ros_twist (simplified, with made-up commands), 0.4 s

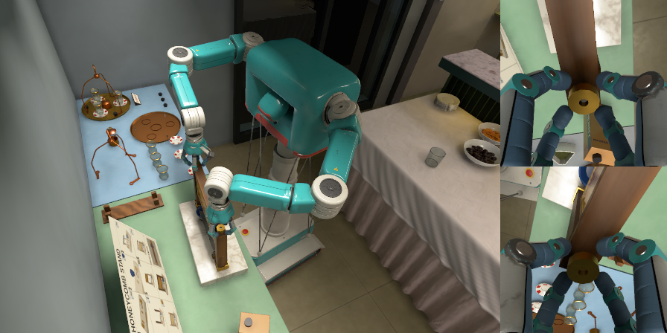R 446 -15 288, 1 -2 -100, 84 -54 2, 34, tips 0 -24 123, 24 0 123, 0 24 123, -24 0 123. L 513 285 292, 0 0 -100, -91 -42 0, 34, tips 0 24 123, 24 0 123, 0 -24 123, -24 0 123. Base. Camera 784 794 1160, -41 -57 -71, -83 55 4

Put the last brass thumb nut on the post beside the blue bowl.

right_twist: {linear: {x: 0.000, y: 0.001, z: 0.002}, angular: {x: -0.01, y: 0.04, z: 1.95}}
right_gripper: {position: 0.034}
right_thumb: {thumb_x: 0.000, thumb_y: 0.000, thumb_z: 0.000}
right_index: {index_x: 0.000, index_y: 0.000, index_z: 0.000}
right_middle: {middle_x: 0.000, middle_y: 0.000, middle_z: 0.000}
right_ring: {ring_x: 0.000, ring_y: 0.000, ring_z: 0.000}
left_twist: {linear: {x: 0.000, y: -0.001, z: 0.000}, angular: {x: 0.00, y: -0.01, z: 1.94}}
left_gripper: {position: 0.034}
left_thumb: {thumb_x: 0.000, thumb_y: 0.000, thumb_z: 0.000}
left_index: {index_x: 0.000, index_y: 0.000, index_z: 0.000}
left_middle: {middle_x: 0.000, middle_y: 0.000, middle_z: 0.000}
left_ring: {ring_x: 0.000, ring_y: 0.000, ring_z: 0.000}
cmd_vel: {linear: {x: 0.000, y: 0.000}, angular: {z: 0.000}}
